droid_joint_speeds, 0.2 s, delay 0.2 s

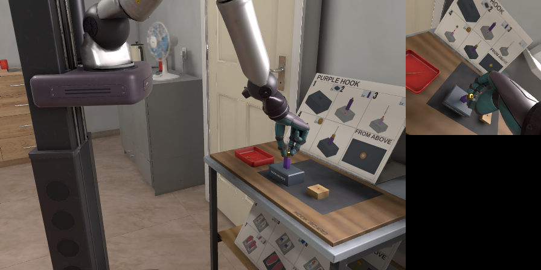R joints 33 63 28 106 160 11 149, 545 -4 102, 0 0 -100, 90 44 0, 10, tips 14 33 124, 25 59 126, 6 56 125, -10 43 56, -22 41 51. Torso joints 806. Base. Camera 274 -898 461, 3 95 -32, 100 -4 -3

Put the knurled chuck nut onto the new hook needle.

[0.79, 0.95, 1.27, -0.66, -0.77, -1.88, -1.51, 0.76, 0.000, 0.000, 0.000, 0.000, 0.000, 0.000, 0.000, 0.000, 0.000, 0.000, -0.002, 0.020, 0.004, -0.008, 0.018, 0.000, 0.000, 0.000, 0.00]
